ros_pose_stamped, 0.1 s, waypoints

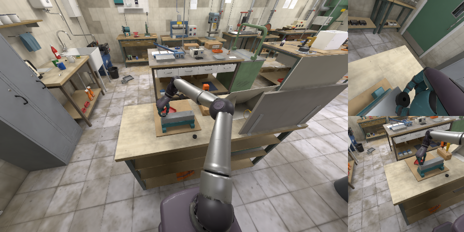R 622 96 152, 2 0 -100, -38 92 -1, 15, tips 16 26 124, 15 65 125, 6 45 63, -10 43 56, -22 42 51. Base. Camera 25 138 708, 71 -14 -69, -19 -98 0
pose: {position: {x: 0.6215, y: 0.0963, z: 0.1518}, orientation: {x: -0.194, y: 0.981, z: -0.003, w: 0.007}}
gripper: {position: 0.0145}
thumb: {thumb_x: 0.0164, thumb_y: 0.0255, thumb_z: 0.1244}
index: {index_x: 0.0152, index_y: 0.0654, index_z: 0.1251}
middle: {middle_x: 0.0064, middle_y: 0.0447, middle_z: 0.0625}
ring: {ring_x: -0.0101, ring_y: 0.0433, ring_z: 0.0558}
little: {little_x: -0.0218, little_y: 0.0415, little_z: 0.0507}
base: {forward: 0.0000, left: 0.0000, turn_left: 0.000}

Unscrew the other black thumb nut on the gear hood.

pose: {position: {x: 0.6213, y: 0.0952, z: 0.1527}, orientation: {x: -0.281, y: 0.960, z: 0.000, w: 0.001}}
gripper: {position: 0.0011}
thumb: {thumb_x: 0.0163, thumb_y: 0.0244, thumb_z: 0.1245}
index: {index_x: 0.0152, index_y: 0.0664, index_z: 0.1251}
middle: {middle_x: 0.0063, middle_y: 0.0448, middle_z: 0.0634}
ring: {ring_x: -0.0102, ring_y: 0.0436, ring_z: 0.0556}
little: {little_x: -0.0210, little_y: 0.0403, little_z: 0.0523}
base: {forward: 0.0002, left: -0.0003, turn_left: 0.000}
